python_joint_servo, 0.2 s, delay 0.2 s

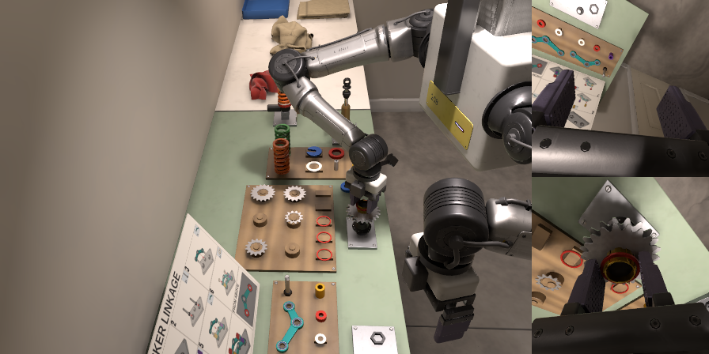R joints 77 18 -118 130 -121 75 -98, 260 -39 116, 0 0 -100, -62 79 0, 41. L joints 4 99 10 113 103 -99 25, 371 498 433, 0 0 -100, 0 100 0, 94. Torso joints 536. Base. Camera 651 876 1040, -11 -76 -64, -98 19 -6
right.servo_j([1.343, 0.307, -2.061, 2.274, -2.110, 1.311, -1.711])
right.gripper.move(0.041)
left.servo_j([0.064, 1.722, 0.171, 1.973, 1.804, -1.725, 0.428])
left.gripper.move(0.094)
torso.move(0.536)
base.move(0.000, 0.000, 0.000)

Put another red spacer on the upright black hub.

right.servo_j([1.327, 0.306, -2.073, 2.256, -2.130, 1.301, -1.716])
right.gripper.move(0.031)
left.servo_j([0.063, 1.723, 0.172, 1.972, 1.805, -1.724, 0.428])
